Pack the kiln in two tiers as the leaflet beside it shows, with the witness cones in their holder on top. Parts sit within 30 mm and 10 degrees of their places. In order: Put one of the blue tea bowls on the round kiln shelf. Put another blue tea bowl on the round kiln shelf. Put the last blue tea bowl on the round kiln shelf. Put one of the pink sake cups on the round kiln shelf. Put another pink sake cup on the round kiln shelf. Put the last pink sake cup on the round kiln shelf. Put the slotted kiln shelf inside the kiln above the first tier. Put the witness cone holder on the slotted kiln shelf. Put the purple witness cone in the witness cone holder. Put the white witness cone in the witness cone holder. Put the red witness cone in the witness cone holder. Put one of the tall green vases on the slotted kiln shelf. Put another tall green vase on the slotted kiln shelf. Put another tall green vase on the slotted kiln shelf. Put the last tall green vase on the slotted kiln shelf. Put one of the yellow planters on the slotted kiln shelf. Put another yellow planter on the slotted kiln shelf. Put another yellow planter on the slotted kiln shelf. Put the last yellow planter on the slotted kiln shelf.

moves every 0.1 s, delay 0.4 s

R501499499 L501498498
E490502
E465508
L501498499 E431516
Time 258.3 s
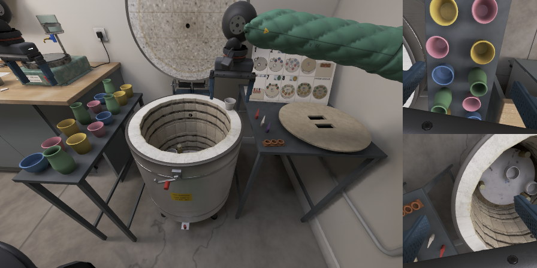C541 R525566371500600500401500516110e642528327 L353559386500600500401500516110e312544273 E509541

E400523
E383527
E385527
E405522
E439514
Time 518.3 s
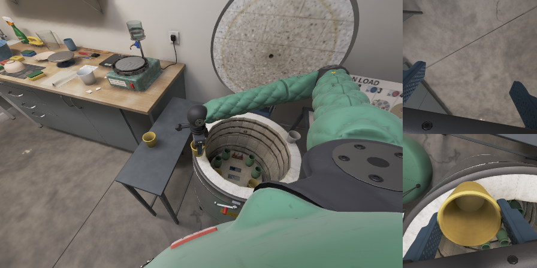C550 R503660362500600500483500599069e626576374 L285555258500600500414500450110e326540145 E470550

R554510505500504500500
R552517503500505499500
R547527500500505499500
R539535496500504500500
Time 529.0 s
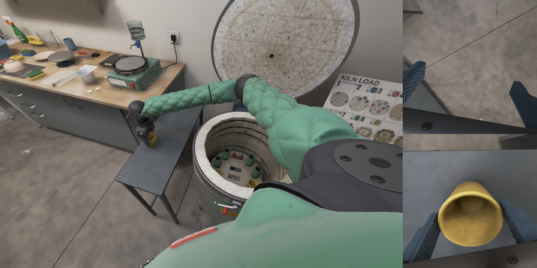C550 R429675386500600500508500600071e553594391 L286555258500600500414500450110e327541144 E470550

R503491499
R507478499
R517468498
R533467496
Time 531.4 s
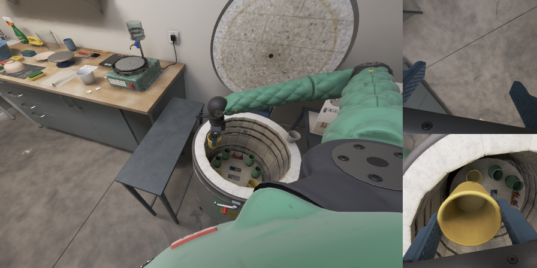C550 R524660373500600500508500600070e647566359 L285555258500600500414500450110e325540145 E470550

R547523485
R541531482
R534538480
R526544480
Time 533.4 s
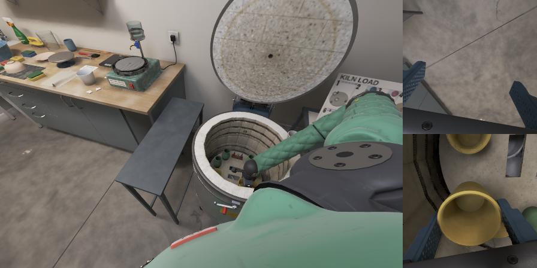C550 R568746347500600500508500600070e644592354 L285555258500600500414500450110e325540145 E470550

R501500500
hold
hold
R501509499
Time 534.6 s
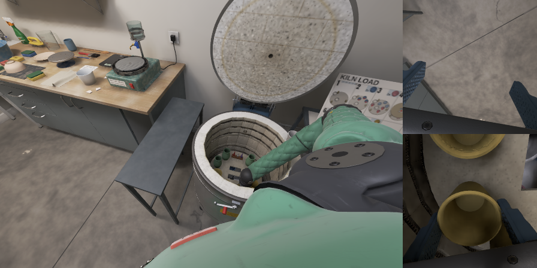C550 R568765347500600500509500600070e636604355 L285555258500600500414500450110e325540145 E470550

hold
hold
hold
R501497500
R501485500
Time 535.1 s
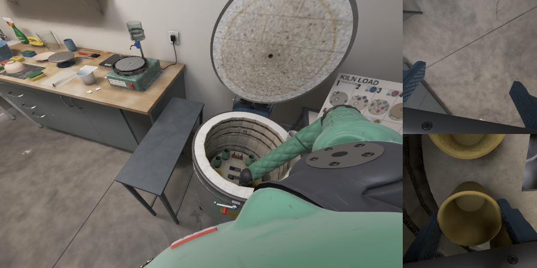C550 R569765347500600500509500600070e636604355 L285555258500600500414500450110e325540145 E470550

R501471500e509480503
R500458500
R500451500
R500447501500500501500
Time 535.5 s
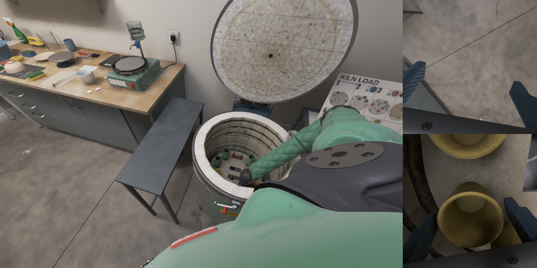C550 R569765346500600500508500600086e637603355 L285555258500600500414500450110e325540145 E470550

R500447503500500502500
R498446506500500503500
R497446508500500503500e519465491
R495449512500500503500e517467491
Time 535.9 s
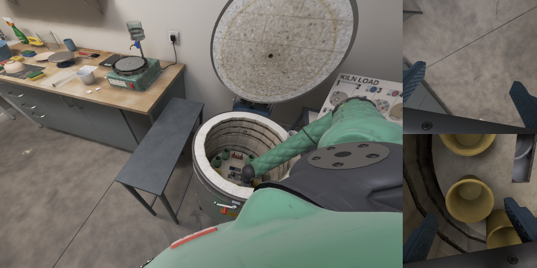C550 R568747347500600500508500600086e645590353 L285555258500600500414500450110e325540145 E470550

R494448515500500504500e517467489
R492449518500500504500
R491452520500500504500
R490452524500500504500
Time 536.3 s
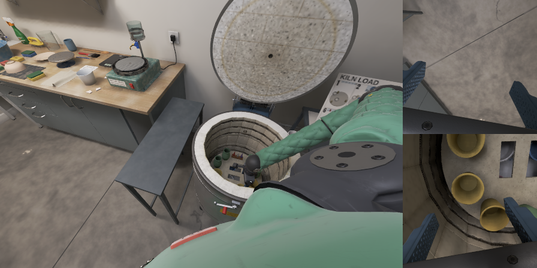C550 R567725350496600500508500600086e654575349 L285555258500600500414500450110e325540145 E470550

R491454525500500504500
R490454525500500505500
R490454525501500505500
R490454525501500504500
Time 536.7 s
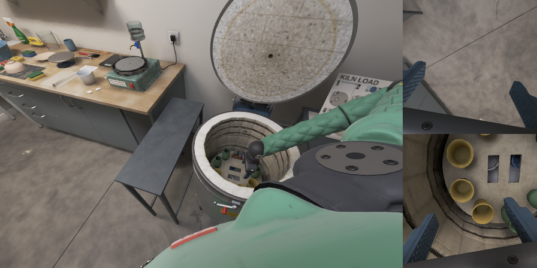C550 R563704357491600501509500600086e661563343 L285555258500600500414500450110e325540145 E470550

R490453527500500504500
R489454526500500504500
R490454526501500504500
R490454525501500504500
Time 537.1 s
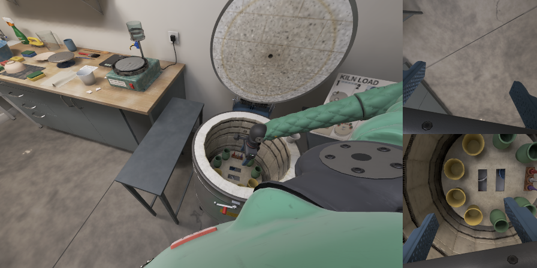C550 R559685368485599501508500600086e666556337 L285555258500600500414500450110e325540145 E470550

R490454525500500504500
R491457523500500503500
R492461521500500503500
R493466518
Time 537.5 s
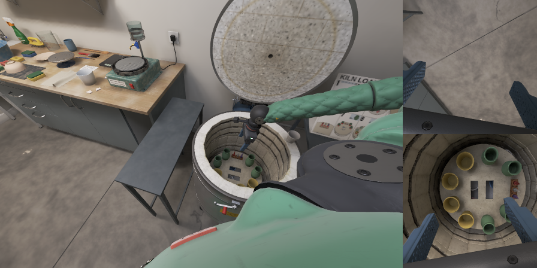C550 R554666379479598502508500600086e668552334 L285555258500600500414500450110e325540145 E470550

R494472515500500502500
R497484509
hold
hold
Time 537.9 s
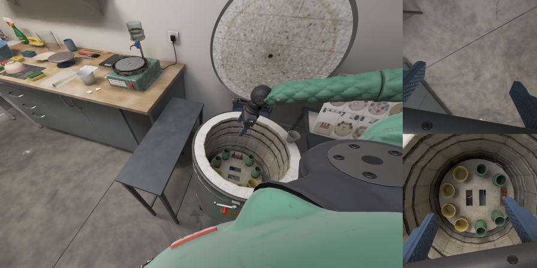C550 R550648389475597502508500600086e668550333 L285555258500600500414500450110e325540145 E470550

hold
hold
hold
hold
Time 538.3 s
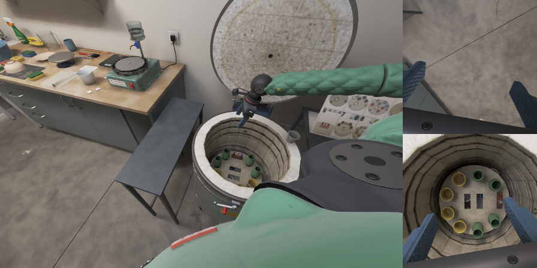C550 R549643392474597502508500600086e668550333 L285555258500600500414500450110e325540145 E470550

hold
hold
hold
hold
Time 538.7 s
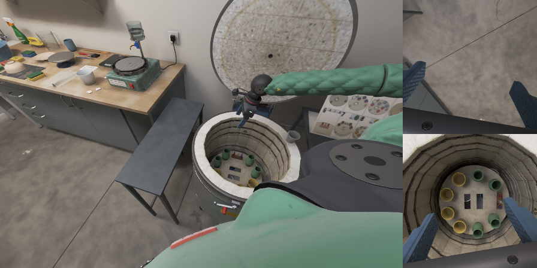C550 R549643392474596502509500600086e668550333 L285555258500600500414500450110e325540145 E470550

hold
hold
hold
hold
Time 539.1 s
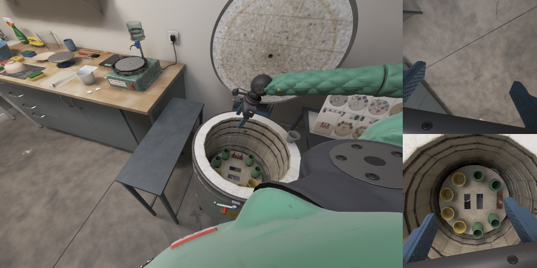C550 R549643392474596502509500600086e668550333 L285555258500600500414500450110e325540145 E470550

done
